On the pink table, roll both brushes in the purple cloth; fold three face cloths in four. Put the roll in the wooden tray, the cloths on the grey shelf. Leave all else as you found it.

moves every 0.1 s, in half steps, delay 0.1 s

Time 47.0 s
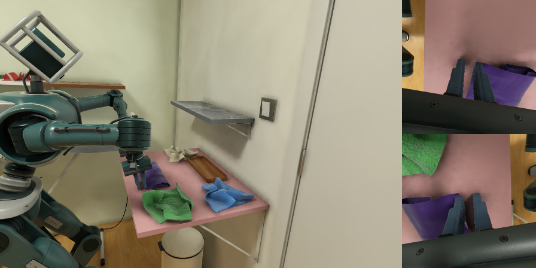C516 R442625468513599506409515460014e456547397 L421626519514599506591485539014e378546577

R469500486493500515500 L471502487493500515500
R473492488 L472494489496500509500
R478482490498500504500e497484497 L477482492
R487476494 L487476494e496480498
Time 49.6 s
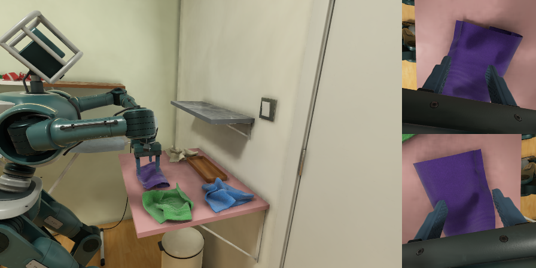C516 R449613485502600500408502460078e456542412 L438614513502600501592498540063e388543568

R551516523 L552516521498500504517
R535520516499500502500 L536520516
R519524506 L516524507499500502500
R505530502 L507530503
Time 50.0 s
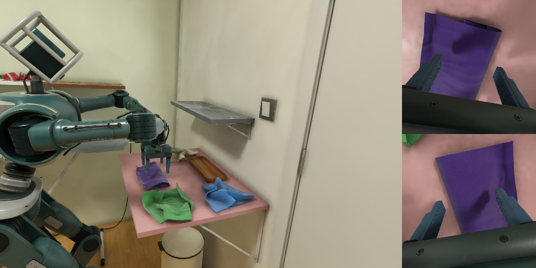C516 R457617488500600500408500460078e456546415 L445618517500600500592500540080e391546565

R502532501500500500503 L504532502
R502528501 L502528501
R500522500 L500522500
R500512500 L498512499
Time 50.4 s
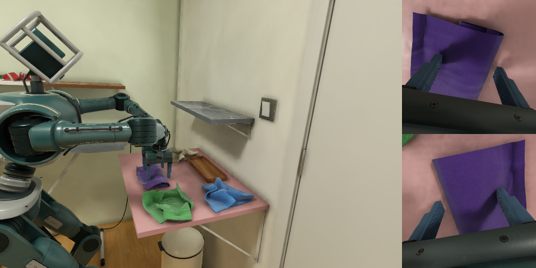C516 R457623489500600500408500460081e457550416 L446624517500600500592500540080e392549565

hold
R500500500 L500500500
hold
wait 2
R500500500500500500497 L500500500500500500497
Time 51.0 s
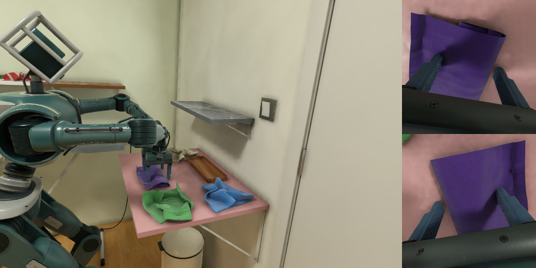C516 R457624489500600500408500460081e457550416 L446625517500600500592500540080e392550565

hold
L500500500500500500497
R500500500500500500497
hold
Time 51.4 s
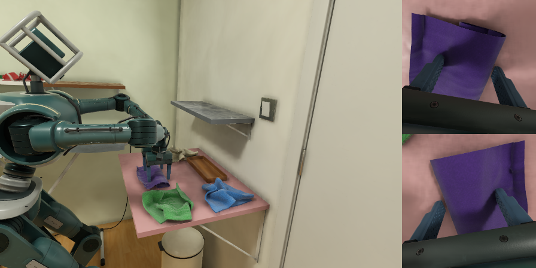C516 R457624489500600500408500460075e457550416 L446625517500600500592500540074e392550565

R500500500500500500497
L500500500500500500497
R498500499500500500497
L498500499500500500497
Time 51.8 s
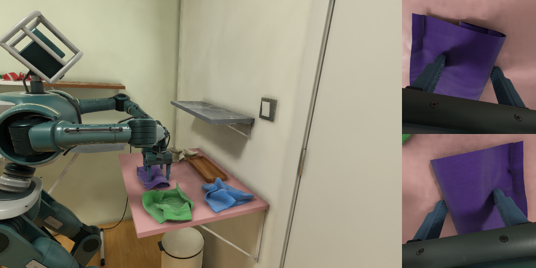C516 R457624489500600500408500460069e457550416 L446625517500600500592500540071e392550565

R500500500500500500497
L500500500500500500497
R500500500500500500497
L500500500500500500497
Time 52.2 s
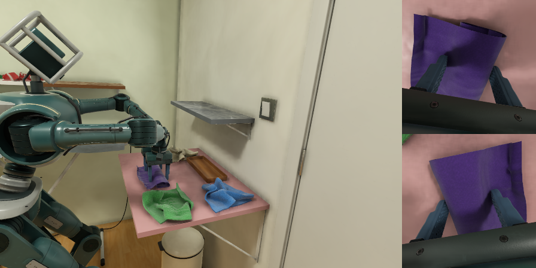C516 R457624489500600500408500460063e457550416 L446625517500600500592500540065e392550565

hold
hold
hold
R500500500500500500497 L500500500500500500497
hold
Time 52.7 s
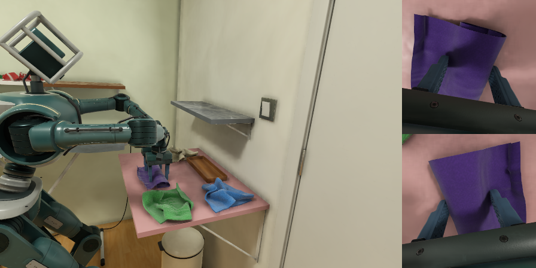C516 R457624489500600500408500460060e457550416 L446625517500600500592500540059e392550565

R500500500500500500497 L500500500500500500497
hold
R500500500500500500497
hold
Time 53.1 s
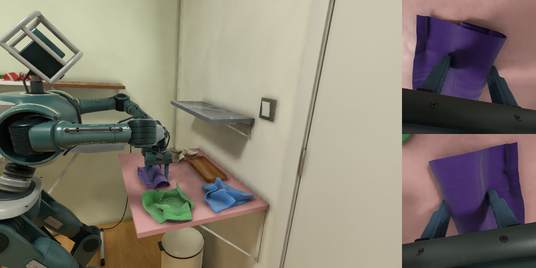C516 R457624489500600500408500460054e457550416 L446625517500600500592500540056e392550565

hold
hold
R500500500500500500497 L500500500500500500497
hold
L500500500500500500497
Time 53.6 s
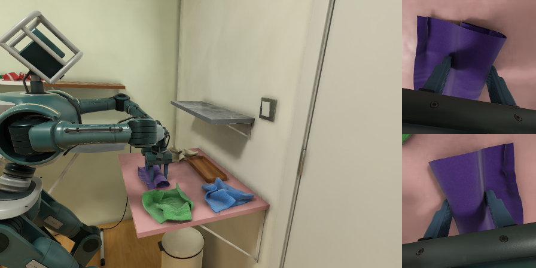C516 R457624489500600500408500460051e457550416 L446625517500600500592500540053e392550565

hold
hold
hold
R500500500500500500497 L500500500500500500497
hold
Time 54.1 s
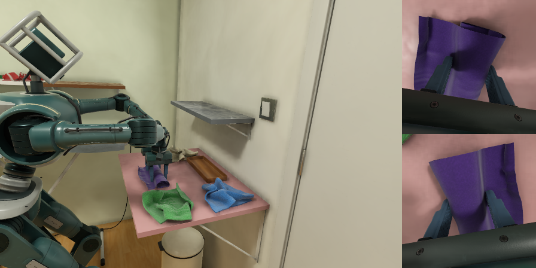C516 R457624489500600500408500460050e457550416 L446625517500600500592500540047e392550565

L500500500500500500497
R498500499500500500497
hold
R500500500
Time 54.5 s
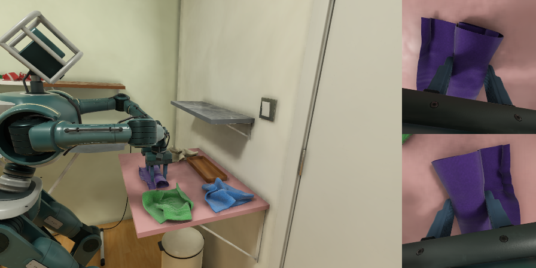C516 R457624489500600500408500460045e457550416 L446625517500600500592500540045e392550565

R500500500500500500497 L500500500500500500497
hold
hold
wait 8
R502488501502498496500 L502488501502498496500
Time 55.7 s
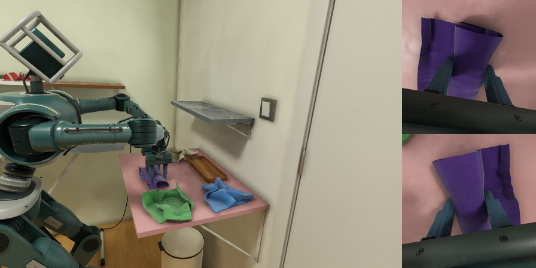C516 R457624489500600500408500461045e457550416 L446625517500600500592500540045e392550565

R504474502503498493500 L505474502504498491500
R509462504506500487500 L513462506507500484500
R520456509509500480497e496464489 L522456510509500480500e492464503
R535456516511500476500e496466494 L535458516510500478500
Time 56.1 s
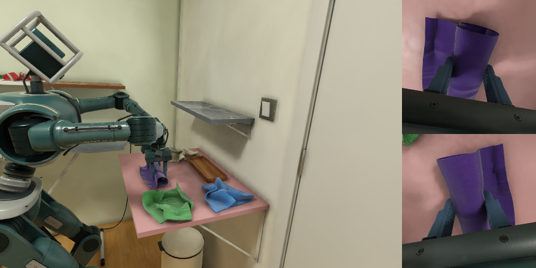C516 R459618489508600503409509460043e456545414 L447619517508600504591491539045e391544566

R547462521511500476500e496474498 L548462520511500476500
R555470525511500476500 L556472523512498474500
R557478525510498478500 L557480524509498475500
R555486525509498480500 L555486525508500477500
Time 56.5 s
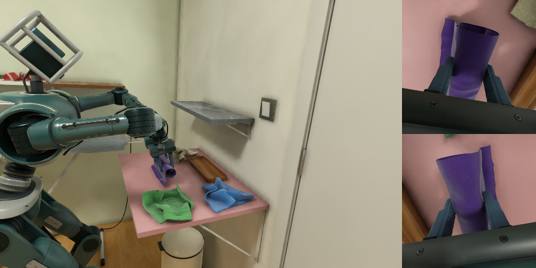C516 R469610494526596511412528462042e456541415 L458612522525596512588472538044e391541565

R553492524509500480500 L555490525509500480500
R555494525509500480500 L555494525509500480500
R557496524508500482500 L557494524509500480500
R557498525507498484500e498502514 L557496524508500482500e509502489
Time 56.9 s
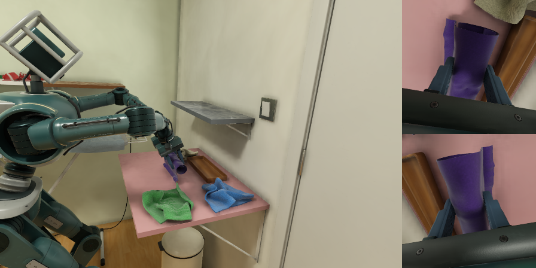C516 R481608499540590517417543464042e456542417 L470610527539590517583457536044e392542563

R553498524507498484500 L555498525507500484500e513504486
R553500524507500484500 L553500524507500484500e512508488
R552506521507500485500 L552506521507500485500
R543508517505500489500 L542508519505498489500
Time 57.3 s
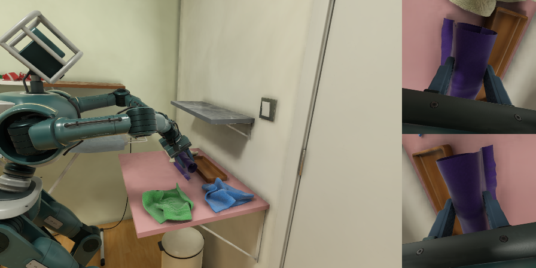C516 R493608504550584522423555467042e455544421 L482609532550584522577446533044e395544560

R529506513503500493500 L529506513504498491500
R513502506 L515502507
R504502502
R500500500500500500497 L500498500500500500497
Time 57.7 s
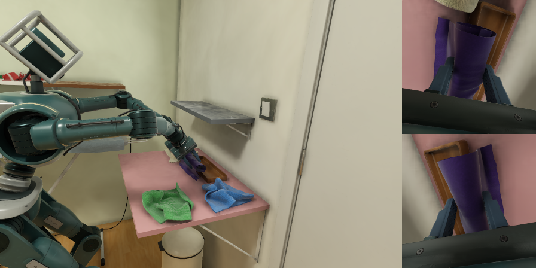C516 R498609507554581523426559468040e455545422 L487611535554581524574441532043e396545559

hold
L500500500500502500497
hold
L500500500500500500500
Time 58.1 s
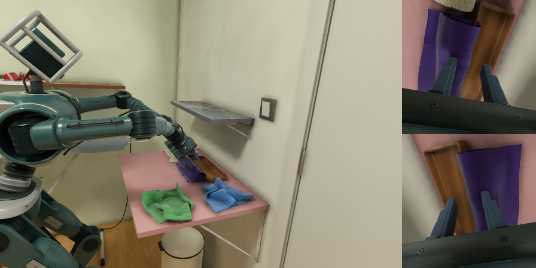C516 R498609507554581523426559468037e455545422 L487610535554581524574441532037e396545559

hold
L500500500
hold
hold
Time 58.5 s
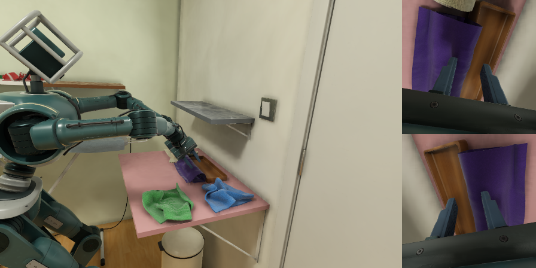C516 R498609507554581523426559468037e455545422 L487610535554581524574441532037e396545559

hold
R491500496498500505500 L491502496498500505500
R482502492494500513500 L480502491494500513500
R470502489492500518500 L470500489492500518500
R465502486489500524500 L465502486489500524500
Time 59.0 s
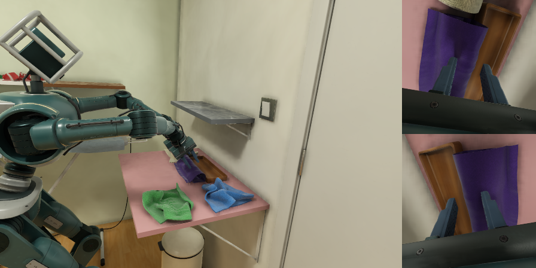C516 R495610505547586520421551466037e455545422 L483611533547586521579449534037e396545560

R465504486488500526500 L465504486488500527500
R467504485488500527500 L467504485488500527500
R469510486488500527500 L469508486488500527500
R471514487489500528500 L471514487488500527500
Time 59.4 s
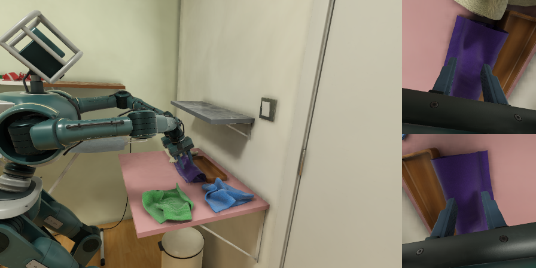C516 R487611502529595512413531462037e455546423 L476612530529595513587469538037e396546559

R474522488488500527500 L473522488488500527500
R476528489488500526500 L477528487488500526500
R480536491488500526500 L480536491488500526500
R485538493488500527500 L485540495489500528500e519526473
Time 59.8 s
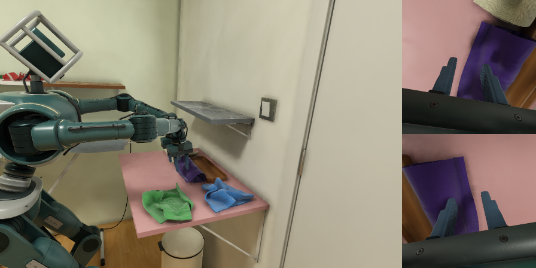C516 R482616500509599504409510460037e455550426 L471618528509599504591490540037e398550557

R491540496488500526500 L491542496488500526500e520530470
R493540497490500522500 L495540498490500522500e519530467
R496532498494500513500 L496530498
R500518500 L498516499498500504500
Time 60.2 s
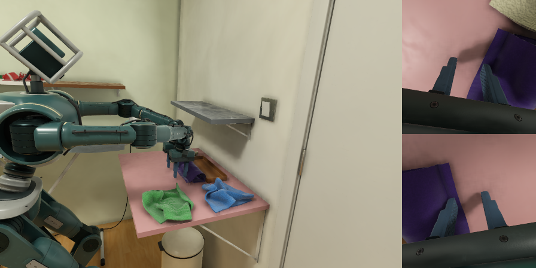C516 R480625499493600497409493460037e453557433 L469626527494600497591507540037e402556551

R501508498 L500508500
L500504500
hold
hold
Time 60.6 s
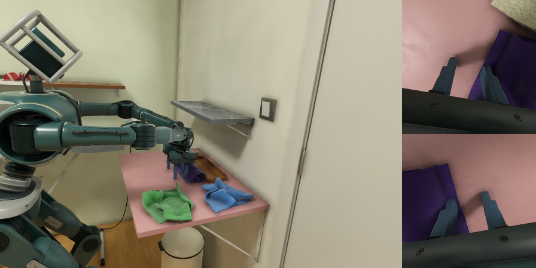C516 R480625499494600498409493460037e453557433 L469626527494600497591507540037e402557551

R496504498 L496504498
R491504496 L491504496
R486504492 L485504493
R482504492 L481504494
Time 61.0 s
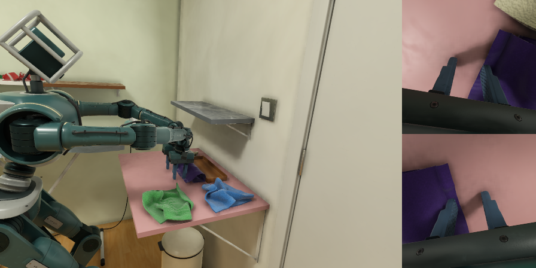C516 R479625498494600498409494460037e454557431 L468626526494600497591506540037e402556552

R480504491e506490487 L479504493
R480504491 L479504493
R480504491 L479504493
R480504491 L481504494
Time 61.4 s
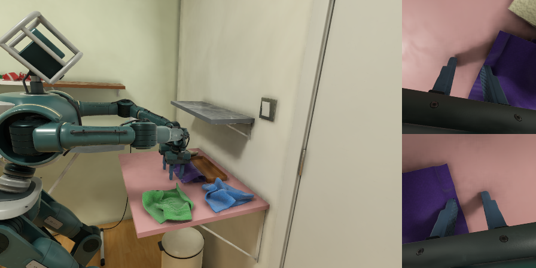C516 R475625497494600498409494460037e455555428 L463626524494600497591506540037e400556555

R480504491 L480504491
R480504491 L480504491
R480504491 L479504493
R481504489 L479502493
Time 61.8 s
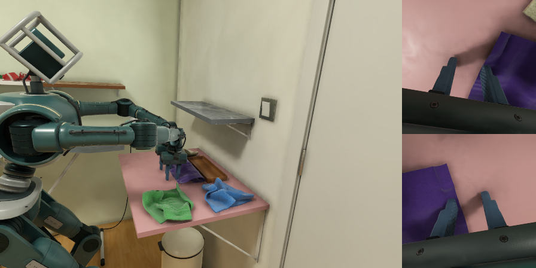C516 R471625495494600498409494460037e455555425 L459626523494600497591506540037e398555558

R480504491 L480502491
R482504492 L482502492e495490506
R484504493 L485502493
R487504494 L488502497
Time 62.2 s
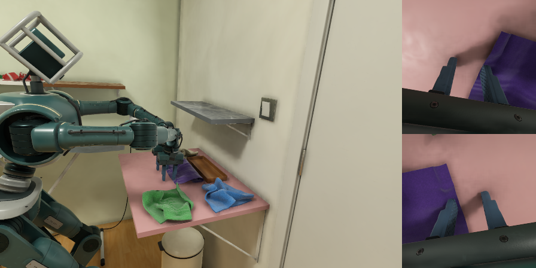C516 R467625493494600498409494460037e456554423 L456626521494600497591507540037e397553560

R493504497
L498502499
hold
hold
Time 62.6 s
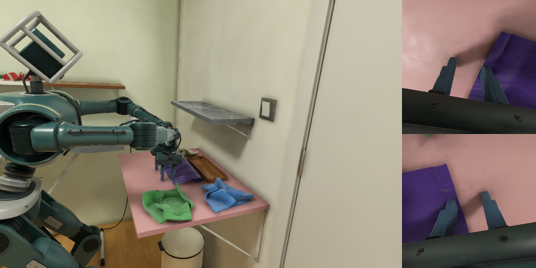C516 R466625493494600498409494460037e456554422 L455626521494600497591507540037e396553560

R495504498 L496502498
R491504496 L491502496
R490504493 L483502494
R488504492 L481502494
R487504494 L484502493
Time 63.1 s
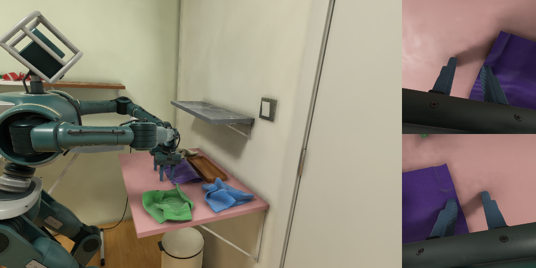C516 R465625492494600498409494460037e456554421 L452626520494600497591507540037e395553562

R489504495 L487502494
hold
hold
hold
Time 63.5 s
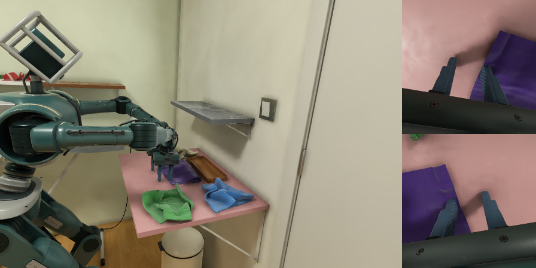C516 R463625491494600498409494460037e456554420 L450626519494600497591507540037e394553562

R498504499499500502500
hold
R498496499500500500500 L500496500
R498482499501500498500 L502482501501500498500
R502470501502500496507 L509468504502500495508
R507462503502500495500e499470497 L518462508503500493500
R522466510503500493512e498476504 L531466514503500493513
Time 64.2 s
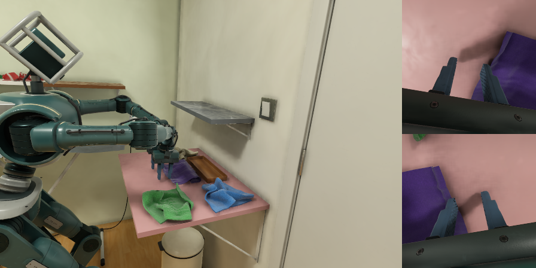C516 R463621491496600498409496460044e456550419 L451622519496600498592504540044e394550563

R540470518503500493500e497486512 L544470520503500493500
R556478523502500495508e496496524 L553478524502500495507
R563482526502500495500 L559484524502500495500
R564488529502500495504 L561490525502500495505
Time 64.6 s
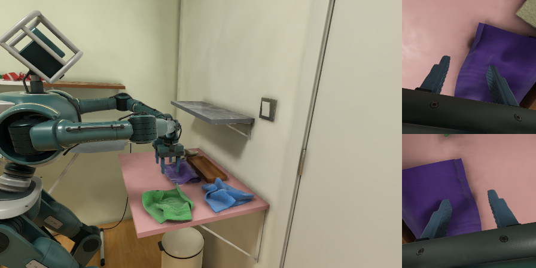C516 R473615495501600500408501460060e455548424 L461616524501600500592499540060e397549559

R558496526502500495500 L557496524
R555502525500500496504 L555502525502500496503
R554506522 L553506524
R548508520502500496500 L547510521502500496500
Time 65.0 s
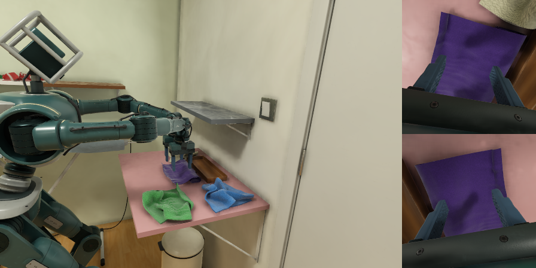C516 R485614501503600501409504460068e453551433 L474615529504600501592496540068e402552551

R536510516 L537510515
R524506511 L525506509
hold
R502502501500500500503 L501500503501500498503
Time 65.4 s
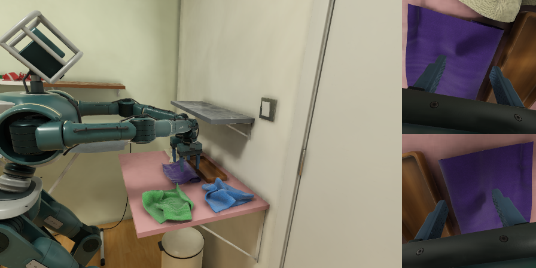C516 R492616504504600502409505460068e451554439 L481617532504600502592495540068e405554545

R500500500
hold
hold
hold
R502502501500500500497 L504502502499500502497
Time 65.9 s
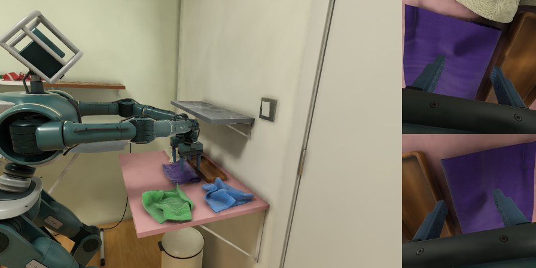C516 R492616504504600502409505460071e451554439 L481617532505600502592494540071e405554546

L505502502
R501504503499500502497 L507506503499500502500
R503506503 L509506504499500502497
R501510503499500502497 L507510503
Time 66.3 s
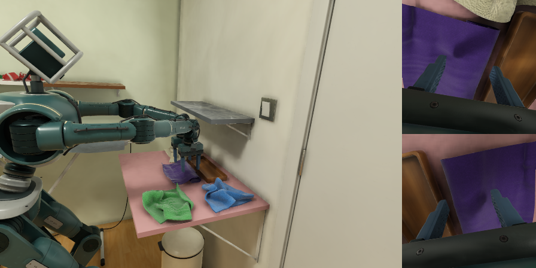C516 R493616505504600502409504460065e450555441 L482617533504600501592496540065e406555542

R503510499 L504510502499500502497
R500512500 L502512501
R500514500 L500514500
R500518500 L500518500
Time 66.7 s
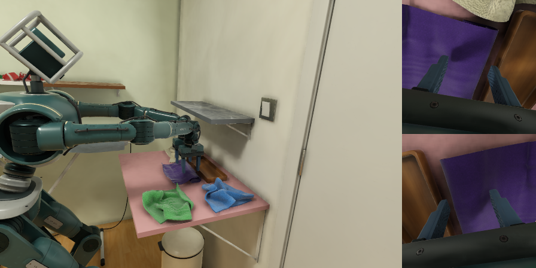C516 R493619505503600502409503460062e450556441 L483620533503600501592497540062e407557540

R502518501 L500518500
R502520501499500502500 L500520500
R500522500 L500522500
R498520499 L500520500
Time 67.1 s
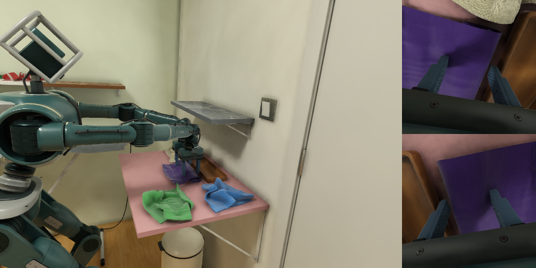C516 R493623505502600501408502460062e449559443 L483624533503600501592497540062e407560540

R500514500 L500514500
L500508500
R500502500
hold
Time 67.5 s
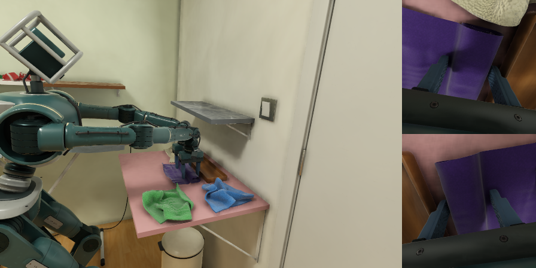C516 R493625505502600501408502460062e449560443 L483626533503600501592497540062e407561539

hold
R500500500500500500496 L500502500500500500496
hold
hold
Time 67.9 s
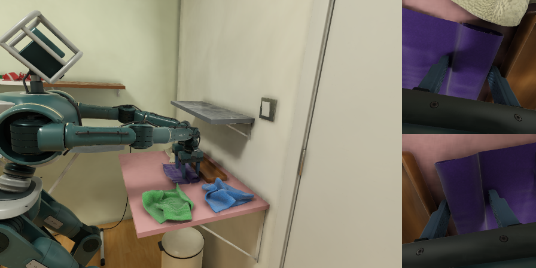C516 R493625505502600501409502460058e449560443 L483626533503600501592497540058e407561539

L500502500
R500502500500500500496 L500502500500500500496
hold
R498500499 L500502500
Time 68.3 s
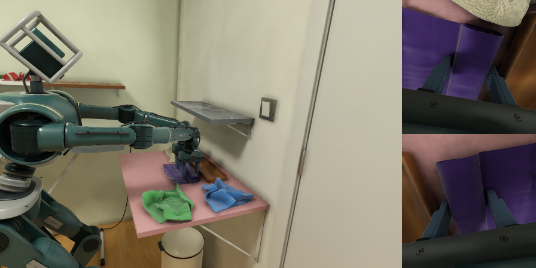C516 R493625505502600501408502460054e449560443 L483626533502600501592497540054e407561539

hold
hold
hold
R500500500500500500496 L500502500500500500496e501490498
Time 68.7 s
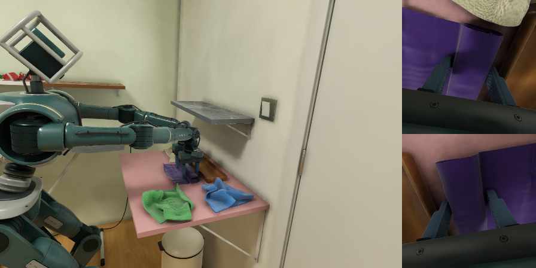C516 R493625505502600501409502460054e449560443 L483626533502600501592497540054e407561539

Le501492498
hold
R500502500
L500502500
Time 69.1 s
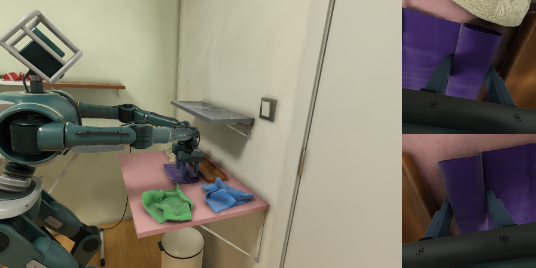C516 R493625505502600501409503460050e449560443 L482626533502600501592498540050e407560539

R500502500500500500494 L500502500500500500494
hold
R498502499
hold
